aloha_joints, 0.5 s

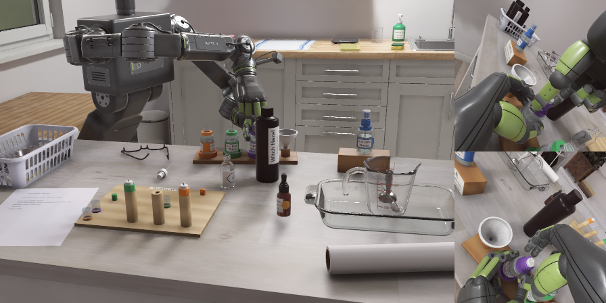R joints 97 15 -101 80 63 -94 107, 587 -94 100, 0 -1 -100, 74 -68 0, 37, tips 15 22 124, 24 74 125, 6 73 125, -10 41 61, -22 40 55. L joints 44 16 -66 91 -17 -39 146, 587 -93 63, 40 -88 -26, -91 -42 -1, 32, tips 16 -23 125, 24 -70 125, 6 -70 125, -10 -43 56, -22 -41 51. Torso joints 422. Base. Camera 1337 -1301 512, -55 77 -32, 82 57 -3
[0.767, 0.286, -1.155, 1.586, -0.304, -0.680, 2.544, 0.33, 0.016, -0.023, 0.125, 0.024, -0.070, 0.125, 0.006, -0.070, 0.125, -0.010, -0.043, 0.056, -0.022, -0.041, 0.051, 1.689, 0.270, -1.758, 1.398, 1.091, -1.634, 1.872, 0.39, 0.015, 0.022, 0.124, 0.024, 0.074, 0.125, 0.006, 0.073, 0.125, -0.010, 0.041, 0.061, -0.022, 0.040, 0.055, 0.422, 0.000, 0.000, 0.000]

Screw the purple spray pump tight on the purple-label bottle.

[0.766, 0.286, -1.155, 1.586, -0.304, -0.680, 2.545, 0.18, 0.017, -0.046, 0.118, 0.023, -0.057, 0.122, 0.005, -0.060, 0.121, -0.011, -0.043, 0.056, -0.021, -0.041, 0.051, 1.696, 0.557, -1.756, 1.603, 1.144, -1.044, 0.996, 0.36, 0.015, 0.022, 0.125, 0.023, 0.072, 0.125, 0.006, 0.072, 0.126, -0.010, 0.040, 0.066, -0.021, 0.040, 0.058, 0.422, 0.000, 0.000, 0.000]
